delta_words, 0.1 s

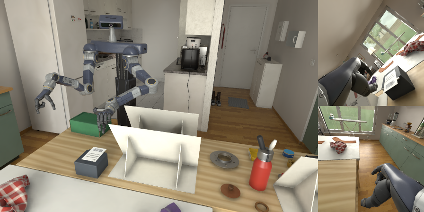R -710 517 1200, 37 87 -33, -67 0 -74, 55, tips 15 -1 124, 15 95 125, 6 44 74, -10 40 66, -21 39 60. L -295 526 971, 9 67 -73, 16 72 68, 15, tips 15 -25 124, 15 -67 125, 6 -43 74, -10 -40 67, -21 -39 60. Base. Camera 687, 1 36 93, 100 -3 0

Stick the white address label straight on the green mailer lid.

R right 0 open 1t500500500i500500500m500500500r500500500l500500500 L left 2 down 38 near 4 tipaway 0 close 7t500494499i501508499m500500498r500500498l500500498 B500500500
